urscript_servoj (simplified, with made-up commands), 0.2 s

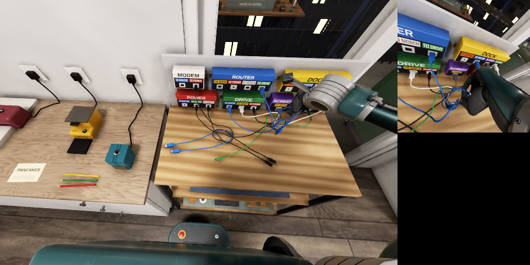R joints 87 73 -100 112 48 -63 85, 542 -323 187, 6 12 -99, 86 -51 -1, 0, tips 16 42 107, 19 51 108, 7 45 63, -10 43 56, -22 42 51. Torso joints 757. Base. Head 3 57. Camera 123 -2 664, 54 3 -84, 5 -100 0
servoj([1.5194, 1.2812, -1.7478, 1.9569, 0.8394, -1.0914, 1.4876])
rq_move(255)
set_thumb([0.016, 0.042, 0.107])
set_index([0.019, 0.051, 0.108])
set_middle([0.007, 0.045, 0.063])
set_ring([-0.010, 0.043, 0.056])
set_little([-0.022, 0.042, 0.051])
set_torso([0.757])
set_base([0.000, 0.000, 0.0000])
set_head([0.0501, 1.0006])

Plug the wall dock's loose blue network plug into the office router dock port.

servoj([1.5471, 1.3143, -1.7229, 1.9584, 0.8854, -1.0985, 1.4234])
rq_move(254)
set_thumb([0.020, 0.055, 0.100])
set_index([0.021, 0.040, 0.101])
set_ring([-0.011, 0.043, 0.056])
set_little([-0.021, 0.041, 0.051])
set_base([0.000, 0.000, 0.0003])
set_head([0.0482, 1.0004])
